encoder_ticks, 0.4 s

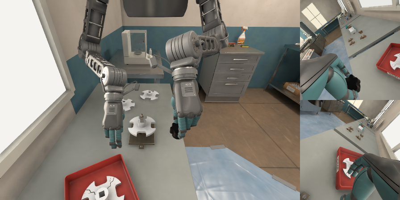R joints 0 23 -21 101 -2 -62 40, 500 -239 1001, 0 0 -100, 98 -18 0, 57, tips 15 11 124, 23 83 125, 6 83 125, -10 40 66. L joints 41 -1 -51 72 5 -72 45, 611 -61 1120, 0 -1 -100, -99 11 0, 19, tips 14 -22 124, 15 -68 125, 7 -45 62, -10 -43 56. Torso joints 645. Base. Camera 873 -196 1407, -82 16 -55, 19 98 0
2047,2309,1805,3193,2029,1344,2500,57,15,11,124,23,83,125,6,83,125,-10,40,66,2512,2041,1466,2866,2110,1230,2560,19,14,-22,124,15,-68,125,7,-45,62,-10,-43,56,645,0,0,2048

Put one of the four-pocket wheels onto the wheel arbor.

1903,2281,1782,3372,1888,1242,2605,57,15,11,124,23,83,125,6,83,125,-10,40,65,2511,2041,1465,2865,2109,1231,2560,5,16,-43,119,19,-48,119,6,-45,62,-10,-43,56,646,0,0,2048
